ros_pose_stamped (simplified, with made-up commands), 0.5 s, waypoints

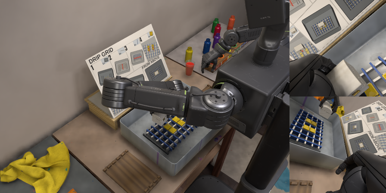R 374 -269 162, 0 0 -100, 50 87 0, 24, tips 13 14 105, 13 65 105, 5 37 62, -8 34 55, -18 33 50. L 360 100 132, -17 -1 -99, -98 -10 17, 50, tips 13 -7 104, 18 -69 105, 3 -70 105, -10 -69 102, -23 -67 92. Base. Camera -168 754 1060, 50 -51 -70, -71 -70 0
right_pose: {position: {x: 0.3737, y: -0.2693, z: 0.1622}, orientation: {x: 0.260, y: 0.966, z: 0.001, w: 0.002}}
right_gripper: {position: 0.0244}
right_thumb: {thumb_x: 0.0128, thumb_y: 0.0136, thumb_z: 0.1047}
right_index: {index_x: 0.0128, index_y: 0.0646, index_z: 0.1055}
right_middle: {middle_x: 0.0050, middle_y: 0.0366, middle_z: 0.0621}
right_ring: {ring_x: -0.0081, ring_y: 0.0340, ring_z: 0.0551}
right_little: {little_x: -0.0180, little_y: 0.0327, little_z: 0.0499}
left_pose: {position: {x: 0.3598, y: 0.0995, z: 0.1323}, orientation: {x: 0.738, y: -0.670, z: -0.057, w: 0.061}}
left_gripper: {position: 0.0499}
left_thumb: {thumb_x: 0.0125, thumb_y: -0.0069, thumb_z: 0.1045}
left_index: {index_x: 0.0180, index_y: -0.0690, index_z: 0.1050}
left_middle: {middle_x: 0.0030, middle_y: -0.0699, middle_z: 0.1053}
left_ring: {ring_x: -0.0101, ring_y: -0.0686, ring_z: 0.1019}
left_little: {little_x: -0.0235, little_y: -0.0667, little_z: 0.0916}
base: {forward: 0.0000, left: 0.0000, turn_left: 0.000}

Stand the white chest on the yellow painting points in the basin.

right_pose: {position: {x: 0.3738, y: -0.2699, z: 0.1622}, orientation: {x: 0.260, y: 0.966, z: 0.001, w: 0.002}}
right_gripper: {position: 0.0246}
right_thumb: {thumb_x: 0.0130, thumb_y: 0.0133, thumb_z: 0.1047}
right_middle: {middle_x: 0.0047, middle_y: 0.0369, middle_z: 0.0615}
right_ring: {ring_x: -0.0081, ring_y: 0.0340, ring_z: 0.0553}
right_little: {little_x: -0.0174, little_y: 0.0328, little_z: 0.0493}
left_pose: {position: {x: 0.3254, y: 0.0371, z: 0.0859}, orientation: {x: 0.707, y: -0.702, z: -0.062, w: 0.059}}
left_gripper: {position: 0.0352}
left_thumb: {thumb_x: 0.0114, thumb_y: -0.0211, thumb_z: 0.1036}
left_index: {index_x: 0.0172, index_y: -0.0605, index_z: 0.1044}
left_middle: {middle_x: 0.0039, middle_y: -0.0646, middle_z: 0.1044}
left_ring: {ring_x: -0.0097, ring_y: -0.0654, ring_z: 0.1018}
left_little: {little_x: -0.0235, little_y: -0.0658, little_z: 0.0917}
